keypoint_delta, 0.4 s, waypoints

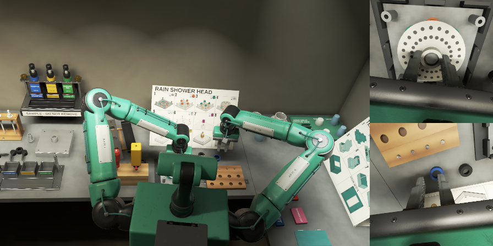R 286 1190 1101, 0 100 0, -100 0 5, 22. L 83 1255 1031, 0 100 -1, -100 0 5, 34. Base. Camera 1306, 6 69 72, 100 -9 0

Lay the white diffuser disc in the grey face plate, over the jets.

R500500500500500500500500500 L501500500487499500511500499 B500500500
